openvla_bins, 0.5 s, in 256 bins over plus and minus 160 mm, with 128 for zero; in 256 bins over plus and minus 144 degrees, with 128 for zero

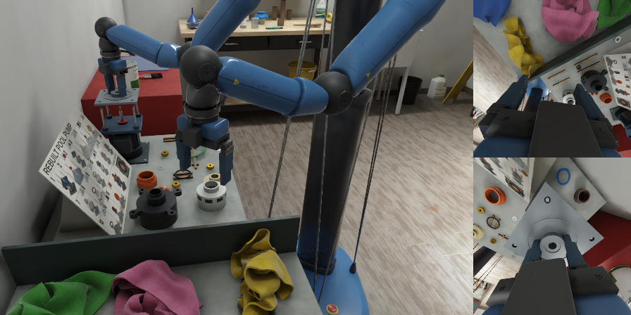R -441 -243 1313, -1 86 50, -86 -26 43, 47. L -68 28 760, -1 86 50, -86 -26 44, 94. Base. Camera 724, 1 -86 -50

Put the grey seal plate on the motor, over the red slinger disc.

128 161 147 128 128 128 106 128 128 128 128 128 128 255 128 128 128
